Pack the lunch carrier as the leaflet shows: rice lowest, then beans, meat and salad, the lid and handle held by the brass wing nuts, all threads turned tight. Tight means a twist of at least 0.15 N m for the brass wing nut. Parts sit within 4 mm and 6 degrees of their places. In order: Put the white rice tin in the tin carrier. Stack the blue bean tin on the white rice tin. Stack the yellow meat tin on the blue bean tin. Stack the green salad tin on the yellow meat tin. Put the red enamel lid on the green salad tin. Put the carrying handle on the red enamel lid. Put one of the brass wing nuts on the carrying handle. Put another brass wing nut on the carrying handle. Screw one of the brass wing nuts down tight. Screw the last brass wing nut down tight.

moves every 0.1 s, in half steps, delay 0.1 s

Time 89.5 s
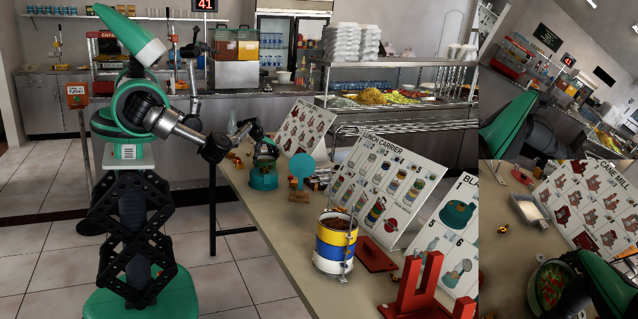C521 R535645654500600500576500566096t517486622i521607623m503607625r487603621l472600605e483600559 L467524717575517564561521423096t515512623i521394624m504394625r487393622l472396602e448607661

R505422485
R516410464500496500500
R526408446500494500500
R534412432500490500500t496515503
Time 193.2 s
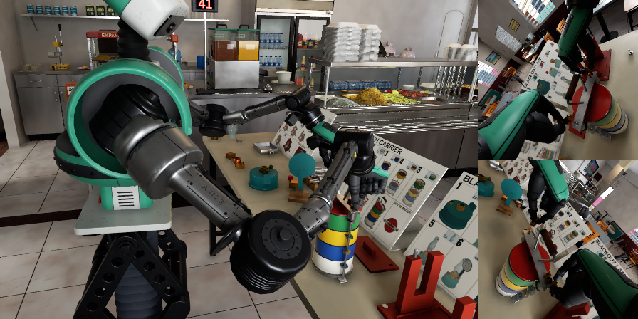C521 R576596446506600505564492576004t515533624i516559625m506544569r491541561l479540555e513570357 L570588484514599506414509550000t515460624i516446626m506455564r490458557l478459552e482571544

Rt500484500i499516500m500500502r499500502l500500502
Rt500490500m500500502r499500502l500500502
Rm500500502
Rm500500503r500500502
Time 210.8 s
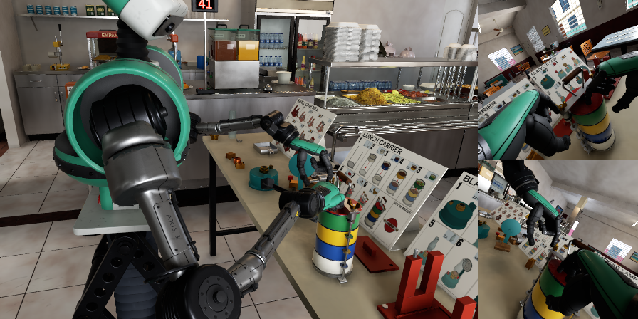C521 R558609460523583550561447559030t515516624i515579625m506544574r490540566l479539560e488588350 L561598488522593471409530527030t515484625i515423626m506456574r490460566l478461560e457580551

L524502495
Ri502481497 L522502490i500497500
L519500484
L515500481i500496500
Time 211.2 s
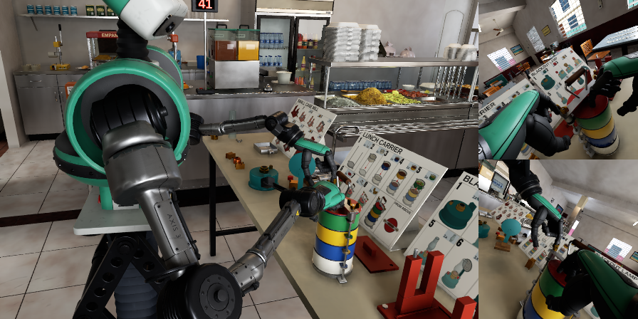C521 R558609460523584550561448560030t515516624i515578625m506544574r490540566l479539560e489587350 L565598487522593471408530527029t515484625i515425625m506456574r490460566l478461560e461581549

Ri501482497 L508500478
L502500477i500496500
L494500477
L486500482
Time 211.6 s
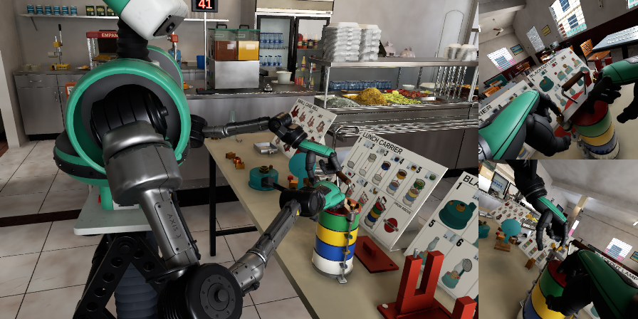C521 R558609460523584550561448560029t515516624i515577625m506544574r490540566l479539560e489587350 L566598483522593471408530526030t515484625i515422625m506456574r490460566l478461560e463582546

L481502487i501501500
Ri502482498 L478502494
L478502500i501503500e484494513
L479500506i501504500
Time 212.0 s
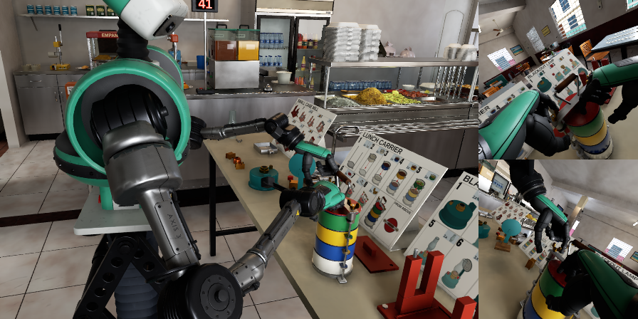C521 R558609460523584550561448560029t515516624i515577625m506544574r490540566l479539560e489587350 L563598480522593471408530526032t515484625i515419625m506456574r490460566l478461560e462583546

L484500513i501505500
Ri501483497 L490500520
L494502523i500506500
L501502528
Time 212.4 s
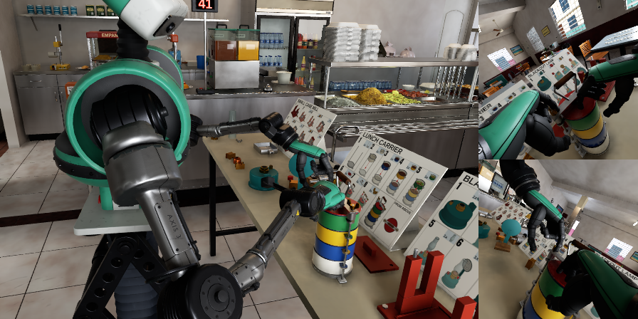C521 R558609460523584550561448560029t515516624i515577626m506544574r490540566l479539560e489587350 L559598482522593470409530527031t515484625i516419626m506456574r490460566l478461560e458581549

R500520498 L512502528i498505499
Ri502483497 L519502527i498503499
L524502518i498501500
Ri502484497 L525502512i498498500
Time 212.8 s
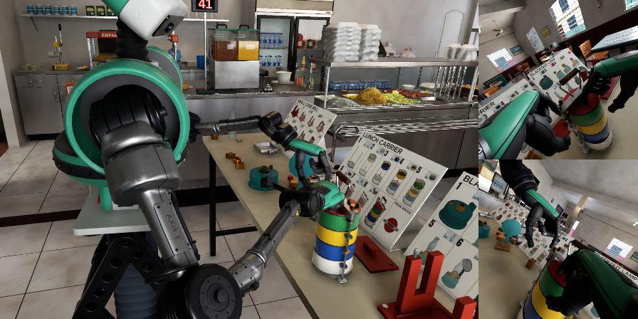C521 R558609460523584550561448560029t515516624i515577626m506544574r490540566l479539560e489587350 L560598486522593470409531527028t515484625i516426625m506456574r490460566l478461560e457579551

L527502501
L525502493i499496500
L522502486i499496500
Ri502485497 L517500481i499495501
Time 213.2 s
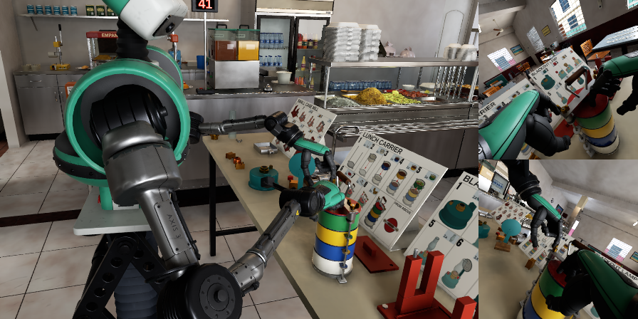C521 R558609460523584550561448560029t515516624i515577625m506544574r490540566l479539560e489587350 L564598487522593471409530527028t515484625i515426625m506456574r490460566l478461560e460580550

L510500478i500495501
L502500477
L494500479i501497500
Ri501486498 L488500480
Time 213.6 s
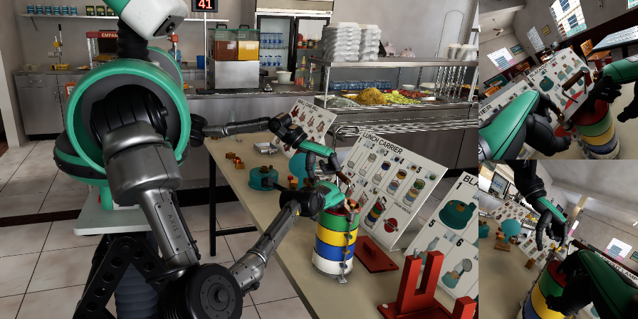C521 R558609460523584550561448560029t515516624i516577625m506544574r490540566l479539560e489587350 L566598484522593471408530526030t515484625i514421626m506456574r490460566l478461560e463581547

L483502485i501501500
L480502492
L480500500i501504500
Ri501486498 L479500506
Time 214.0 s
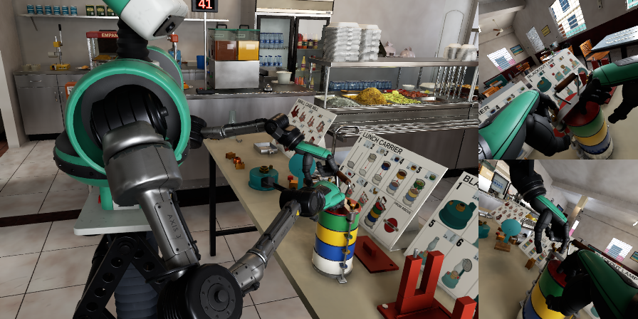C521 R558609460523584550561448560029t515516624i515577625m506544574r490540566l479539560e489587350 L563598480522593471408530526032t515484625i514418626m506456574r490460566l478461560e462582547

L482500514i501505499
L487500519i501506499
L494502523i500506499
Ri501486498 L501502526
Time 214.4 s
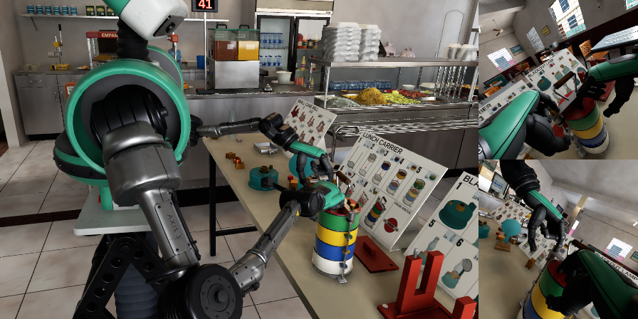C521 R558609460523584550561448560029t515516624i515577625m506544574r490540566l479539560e489587350 L559598482522593471409530527031t515484625i516420625m506456574r490460566l478461560e458581549

L507502527i499504500
L515502528
Ri501485499 L523502522i498501500
L527502513
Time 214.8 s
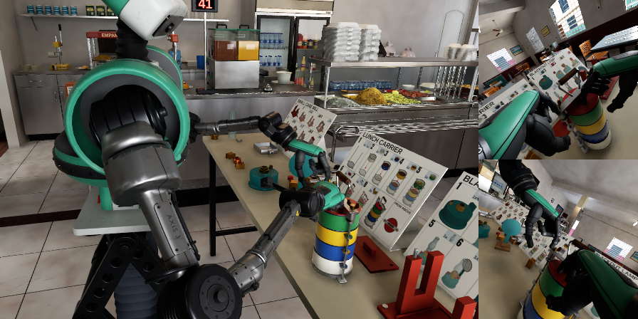C521 R558609460523584550561448560030t515516624i515578625m506544574r490540566l479539560e489587350 L559598486522593470409531527028t515484625i517426625m506456574r490460566l478461560e457580551

L527502503i498498500
Ri501486498 L526504495i498497501
L522502490i499496501
L519502484i499496501
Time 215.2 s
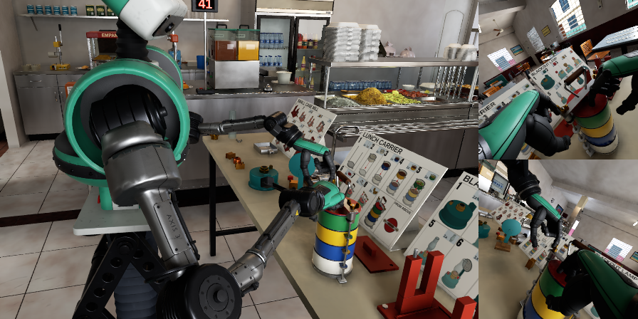C521 R557609460523584550561448560029t515516624i515578626m506544574r490540566l479539560e489587350 L564598487522593471409530527028t515484625i515426625m506456574r490460566l478461560e460580550

L512500479i500496500
L506500477i500496500
L497500476i501496500
L492500479
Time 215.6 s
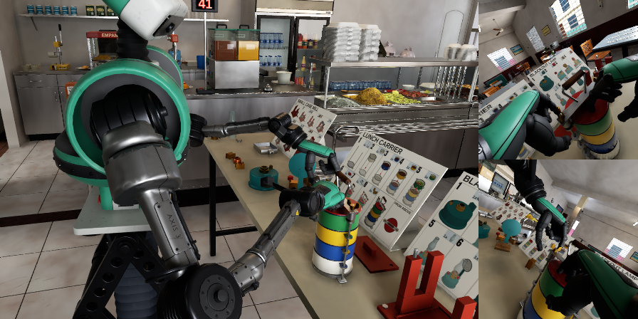C521 R558609460523584550561448560029t515516624i515577626m506544574r490540566l479539560e489587350 L566599484522593471408530526029t515484625i514423626m506456574r490460566l478461560e463581547

L493502487
hold
Ri502487498 Li501502500
Li501503500
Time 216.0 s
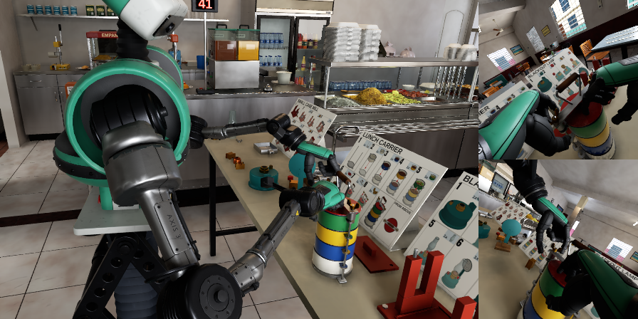C521 R558609460523584550561448560029t515516624i515577626m506544574r490540566l479539560e489587350 L565599481522593471408530526031t515484625i515419626m506456574r490460566l478461560e463582546

Li501504499
hold
L500500500i501504499
Ri501488498
Li500505500
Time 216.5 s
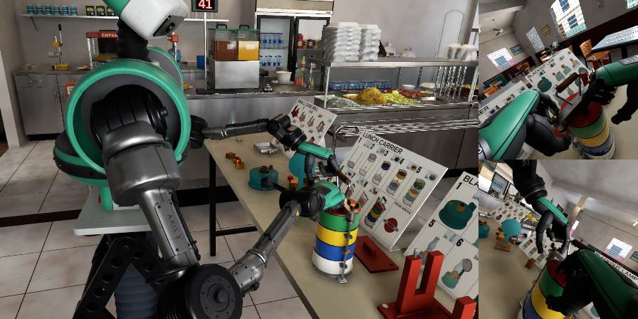C521 R558609460523584550561448560029t515516624i515577625m506544574r490540566l479539560e489587350 L565599481522593471408530526031t515484625i515420625m506456574r490460566l478461560e463582546

hold
hold
Ri500487498 L491500498i500505500
L483500497
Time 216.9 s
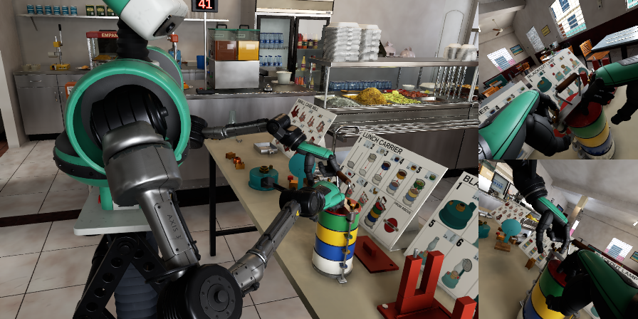C521 R558609460523584550561448560030t515516624i515578625m506544574r490540566l479539560e489587350 L565599481522593471408530527030t515484625i515421625m506456574r490460566l478461560e463582546

L478500500
Ri501487499 L479500506
L482500512
L487500517
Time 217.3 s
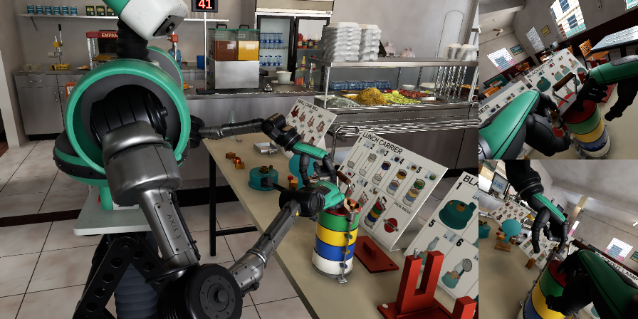C521 R557609460523584550561448560030t515516624i515578625m506544574r490540566l479539560e489587350 L561599481522593471409530527030t515484625i515423625m506456574r490460566l478461560e460582547

L492502522
L497502525
L505502527
L515502526
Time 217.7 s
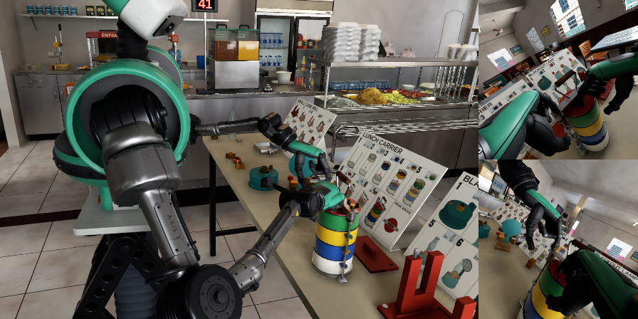C521 R557609460523584550561448560030t515516624i515578625m506544574r490540566l479539560e489587350 L558599484522593471409531527029t515484625i516424625m506456574r490460566l478461560e457581550

L520502521
L525502514i499499500
L528504507i498498500
L528504499i498496500
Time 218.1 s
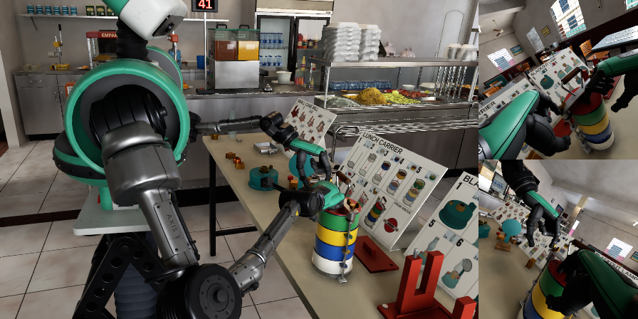C521 R557609460523584550561448560030t515516624i515578625m506544574r490540566l479539560e489587350 L561598487523593471409531527027t515484625i516427625m506456574r490460566l478461560e458579551

L522504490i499495501
L519502484
L514500479i500495501
Ri502486498 L508500476i500496500
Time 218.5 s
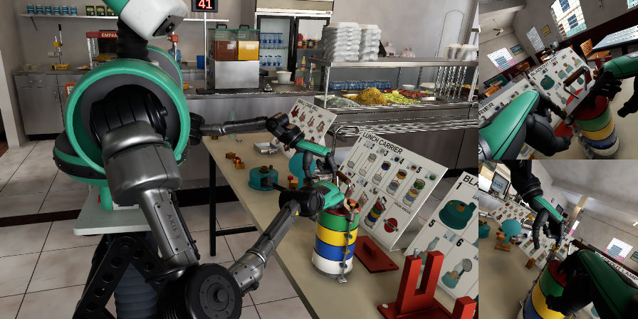C521 R557609460523584550561448560030t515516624i515578625m506544574r490540566l479539560e489587350 L565599486522593471408530527029t515484625i514424626m506456574r490460566l478461560e461581549

L499500476i500496500
L492500479
L487500484
L482502489i501502499
